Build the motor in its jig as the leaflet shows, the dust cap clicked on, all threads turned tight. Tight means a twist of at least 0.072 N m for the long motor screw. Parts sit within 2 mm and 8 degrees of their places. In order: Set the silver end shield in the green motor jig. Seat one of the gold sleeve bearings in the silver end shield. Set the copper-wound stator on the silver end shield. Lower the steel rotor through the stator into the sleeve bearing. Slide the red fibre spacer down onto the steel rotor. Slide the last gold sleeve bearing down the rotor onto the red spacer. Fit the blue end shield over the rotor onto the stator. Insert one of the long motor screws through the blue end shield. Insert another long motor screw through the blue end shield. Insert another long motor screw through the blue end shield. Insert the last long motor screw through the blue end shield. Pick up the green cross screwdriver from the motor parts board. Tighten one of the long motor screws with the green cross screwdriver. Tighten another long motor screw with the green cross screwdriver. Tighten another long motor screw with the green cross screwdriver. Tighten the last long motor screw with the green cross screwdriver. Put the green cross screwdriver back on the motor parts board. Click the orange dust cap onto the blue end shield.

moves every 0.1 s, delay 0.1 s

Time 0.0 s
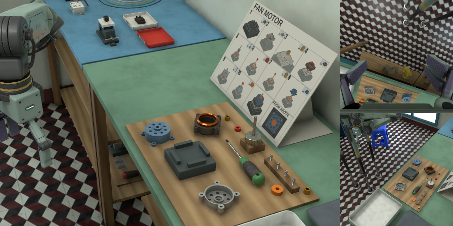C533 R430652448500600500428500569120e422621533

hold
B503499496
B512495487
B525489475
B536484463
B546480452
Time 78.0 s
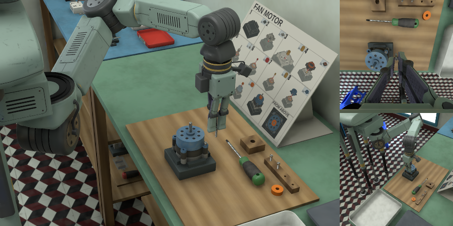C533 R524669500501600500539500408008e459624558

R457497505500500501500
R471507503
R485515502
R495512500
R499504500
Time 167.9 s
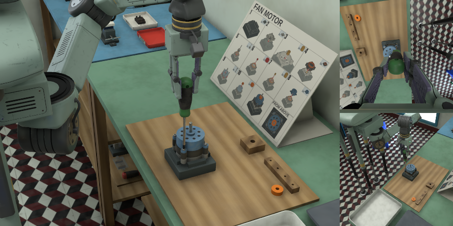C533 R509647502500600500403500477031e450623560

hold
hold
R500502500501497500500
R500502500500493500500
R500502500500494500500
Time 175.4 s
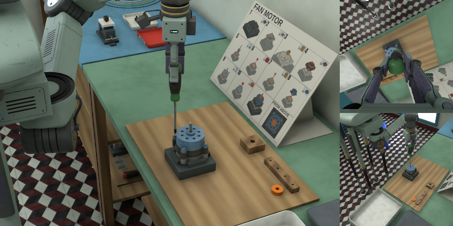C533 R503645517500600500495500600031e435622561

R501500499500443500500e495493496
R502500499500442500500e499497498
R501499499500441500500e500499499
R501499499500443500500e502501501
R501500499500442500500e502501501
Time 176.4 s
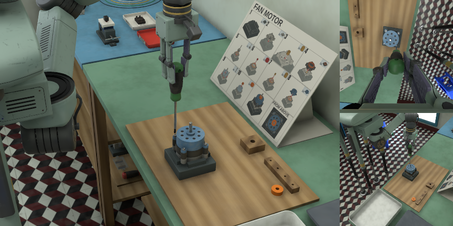C533 R504644516500600500420500440031e431616558

R500500501500442500500e502502501
R500500502500442500500e501502501
R500500502500441500500e499499499
R500500501500442501500e500500500
R499499501500442501500e500500500
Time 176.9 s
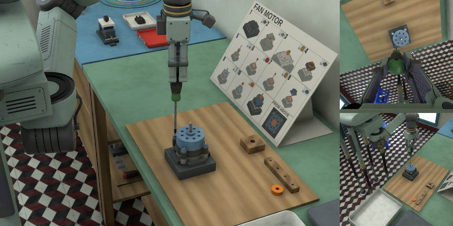C533 R504645517500600500517500402031e431617558

R499500501500442500500e499500500
R499500501501443500500e499501501
R499500501501441500500e499500500
R499500500500446500500e499501500
R499503500500467500500e500504502
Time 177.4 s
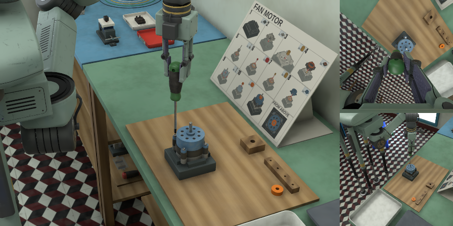C533 R504645517500600500595500469031e431617559

R499507500500491500500
R501506500500523500500
R501502500500547501500e514515508
R502502500500558501500e508506503
R501502499500561500500e502502501
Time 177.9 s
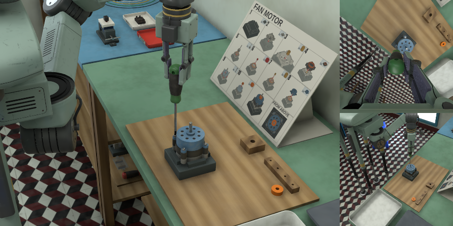C533 R504646517500600500584500446031e434622561

R500502499500560500500e502502501
R501502499500561501500e501500500
R501502499500560501500e500499499
R500502499500560501500e501500500
R499502499500562501500e500499500
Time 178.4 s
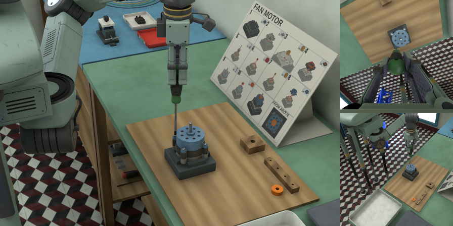C533 R505646517500600500489500401031e435622561

R499502499500562501500e500500500
R498502499500561501500e501502501
R498502499500561501500e499500500
R499502500500561501500e499499500
R499502500500560501500e502502501
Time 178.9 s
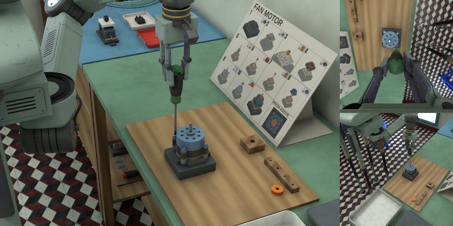C533 R504646516501600500406500467031e435622561

R498502501501560501500e500501501
R498502501501561500500e499501501
R498502501500562500500e497499500
R499502501500560500500e498500500
R499502501501561500500e501503501
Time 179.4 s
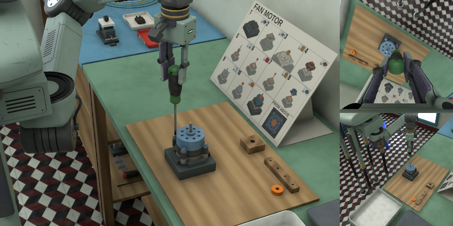C533 R503646516500600499429501570031e435623562

R500502502501560500500e503505502
R500502502500561500500e502505502
R500502502500556500500e509513505
R500502501500537500500
hold
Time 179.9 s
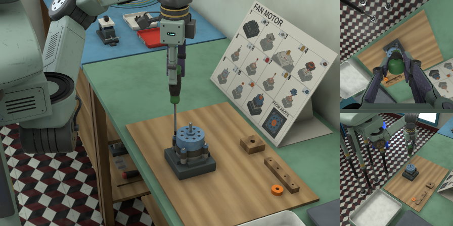C533 R503646517500600500525500597031e437626563

hold
hold
R500497500500495500500
R500494499500486500500
R500494499500468500500e483476490
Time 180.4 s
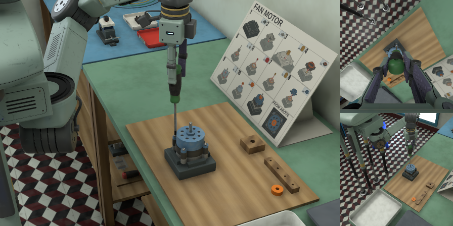C533 R503645517500600500524500597031e438627563

R500498499500452500500e475468485
R500499499500443500500e481476488
R500500498500443500500e494491495
R501500499500442500500e501499499
R501500499500442500500e502501500
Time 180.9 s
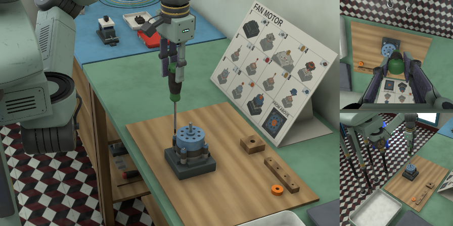C533 R503645516500600500436500577031e430616558

R502499499500442500500e502500500
R502499500500442500500e502500500
R501500500500441500500e502501501
R501500500500441500500e501501501
R501500501500441500500e500499499
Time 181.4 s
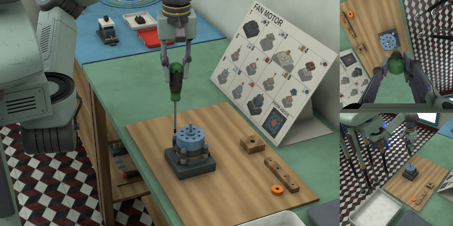C533 R504645516500600500402500479031e431617558

R501500501500441500500e501500500
R501500501500442500500e501500500
R501500501500442500500e502501501
R500500502500443500500e501501500
R500500502500443500500e499499499
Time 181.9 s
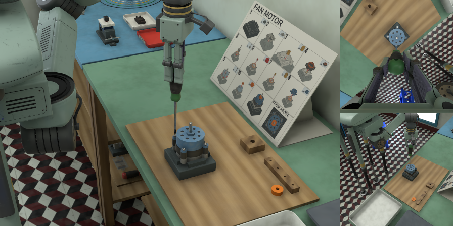C533 R504645516500600500474500404031e431617559

R500500501500441501500e501501500
R500499501500441501500e501501501
R499500501500441500500e498499499
R499500501501442500500e498501501
R498500501500443500500e499501500
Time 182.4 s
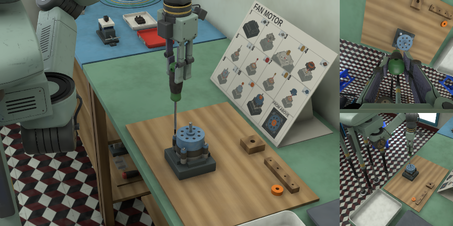C533 R504645517500600500573500432031e431617558

R499500501500445500500e499501501
R499504500500466500500e500503502
R500507500500491500500e503507504
R501506500500523500500e513518509
R501502499500547500500e514516508
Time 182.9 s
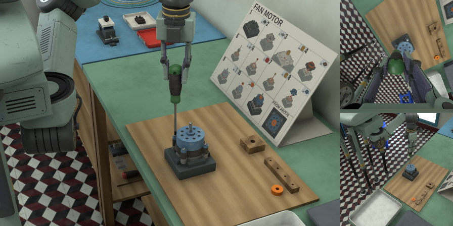C533 R504646517500600500598500481031e431618560

R501502499500557501500e507507503
R501502499499560500500e502503501
R501502499499561500500e501502501
R501502499499561501500e500499500
R500502499500561501500e500499500
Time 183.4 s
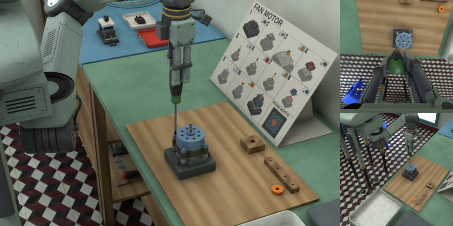C533 R504646517500600500532500405031e435622562

R499502498500560500500e501502501
R499502499500561501500e500500500
R500502499500562501500e500499499
R499502499500560501500e502502501
R498502499500560501500e500500500
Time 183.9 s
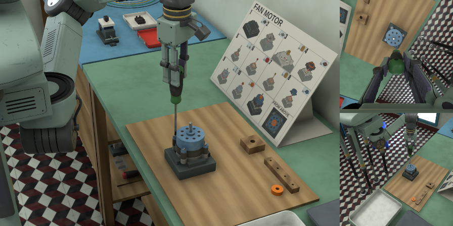C533 R504646516500600500429500430031e435622561

R498502500500560501500e499500500
R498502500500561501500e497498499
R499502500500561501500e499499500
R499502501500561500500e502503501
R498502501500561500500e499502501
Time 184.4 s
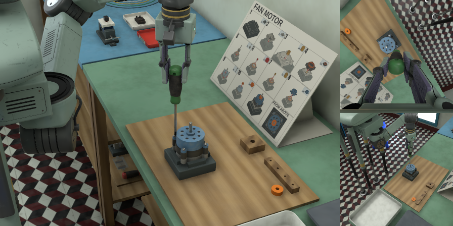C533 R504646516500600500405500532031e435622561

R499502501500561500500e499501501
R499502501500561500500e501503501
R499502501500561500500e503505502
R500502502500561500500e502505502
R500502502500557500500e510513505
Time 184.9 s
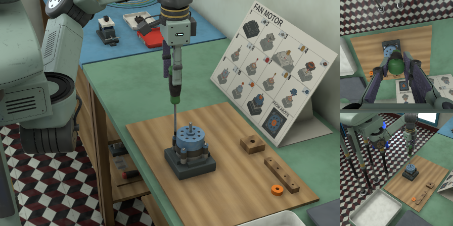C533 R503646516500600500487500599031e435624562

R500502501500536500500
R500502500500513500500
hold
hold
R500497500500495500500
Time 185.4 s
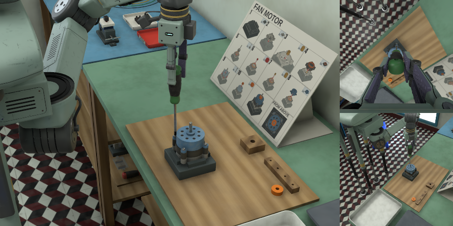C533 R503646517500600500530500596031e438628564

R500494500500486500500
R500494499500468500500e483476490
R500497498500452500500e475468485
R500499499500444500500e482477488
R501500499500441500500e493491495
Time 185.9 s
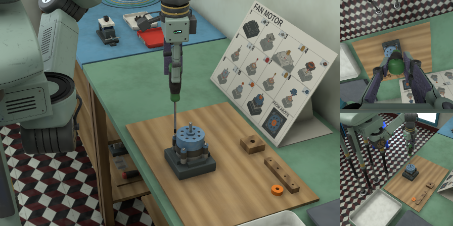C533 R503645516500600500474500597031e432619560

R501500499500443500500e501500500
R501500499500443500500e502501501
R501500499500441500500e502501501
R502500499500441500500e502500500
R502500500500441500500e502501500
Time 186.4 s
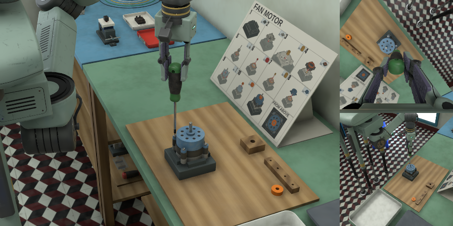C533 R503645516500600500403500523031e431617558

R501499500500441500500e501500500
R501499501500442500500e500499500
R501500501500441500500e501500500
R501500501500443500500e501501500
R501500501500441500500e499499499
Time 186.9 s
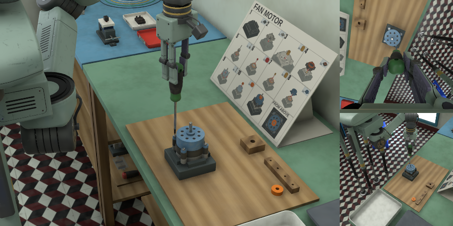C533 R504645516500600500436500424031e431616558

R500500502500442500500e500500500
R500500502500442500500e500501501
R500500501500443500500e502502501
R499500501500442501500e501501500
R499500501500442501500e498498499
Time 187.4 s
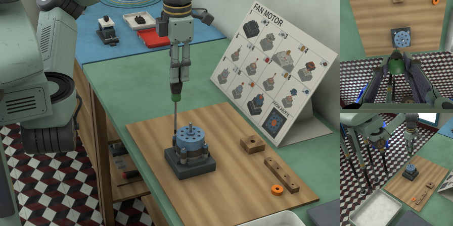C533 R504645517500600500538500408031e431617559

R499500501500442500500e499500500
R498500501501442500500e499501501
R498500501500445500500e500502501
R499503500500467500500e500504502
R500507500500492500500
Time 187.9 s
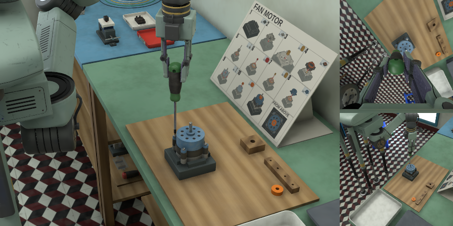C533 R504645517500600500599500484031e431617559

R501506500500523500500
R501502499500547501500e514515508
R502502499500558501500e508507504
R501502499499561501500e503502501
R500502499499560500500e502503501
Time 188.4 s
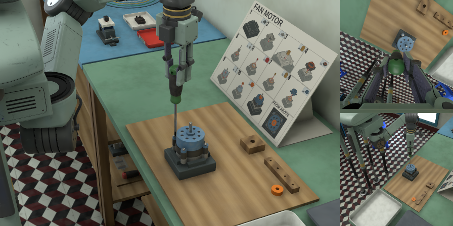C533 R504646517500600501570500428031e435622561

R500502499499560501500e500500500
R500502499500560501500e501499499
R500502498500560501500e502501500
R500502499500561501500e500499500
R499502499500561501500e500499500
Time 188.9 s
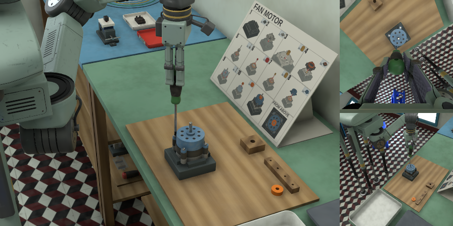C533 R504646516501600500467500406031e435623561

R498502499500561501500e501502501
R498502499500561501500e499500500
R499502500500560501500e499500500
R498502500500561501500e498498499
R498502500500561501500e499500500
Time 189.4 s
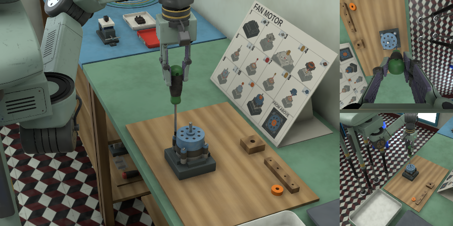C533 R504646516501600500401500488031e435623562

R498502500500561501500e501503502
R499502501500561501500e500501501
R499502501500560501500e499501501
R499502501500559500500e497499499
R499502501500560500500e501504502
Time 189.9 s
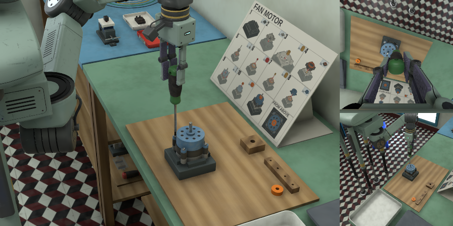C533 R503647516500600500437500578031e435623562

R499502502500560500500e504507503
R500502502500558500500e512515506
R500502501500535500500
R500502500500514500500
hold
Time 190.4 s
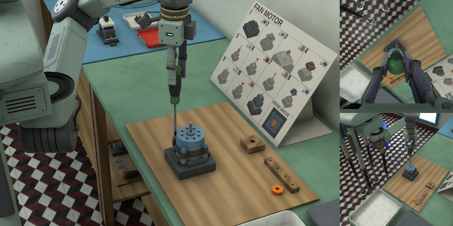C533 R503647517500600500529500596031e438628564

hold
R501497500500494501500
R501494499500486501500
R500495499500468500500e483477490
R499497499500451499500e473469485
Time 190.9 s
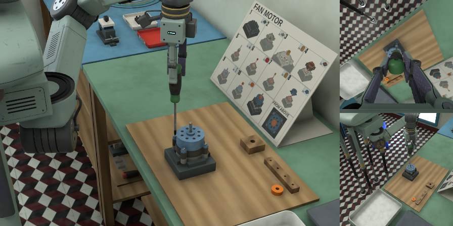C533 R503645516499600500515500599031e438626563

R500499499500444500500e481477488
R501500498500442500500e494491495
R502500499500441500500e501499500
R501499499500442500500e502501501
R501499500500442500500e502501501
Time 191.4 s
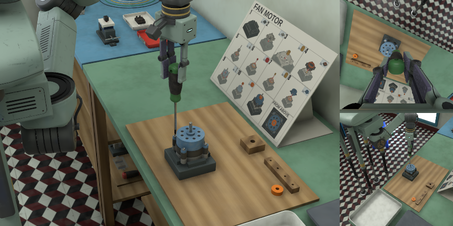C533 R503645516500600500421500561031e431617558

R501500500500442500500e501500500
R501500500500442500500e500498499
R501500500500442500500e501500500
R501500500500442500500e501500500
R501500501500441500500e502502501
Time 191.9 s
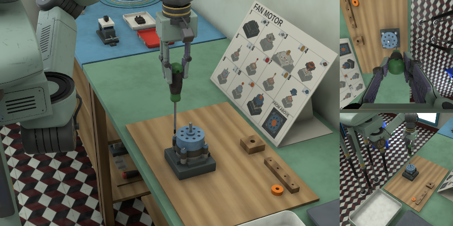C533 R504645516500600500409500459031e431616558

R501500501500441500500e501501500
R501500501500441500500e500499499
R501500502500442500500e501500500
R500499502500441500500e501501501
R499500502500442501500e499499499
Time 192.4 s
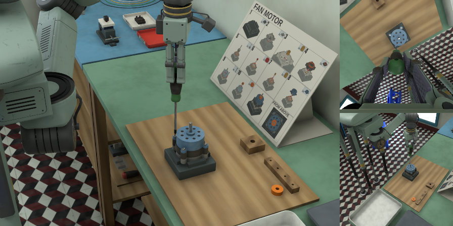C533 R505645517500600500495500400031e431617559

R499500501500443501500e500500500
R499500501500442500500e499500500
R499500501501441500500e498500500
R499500501500441500500e499501500
R499500500500446500500e497498499
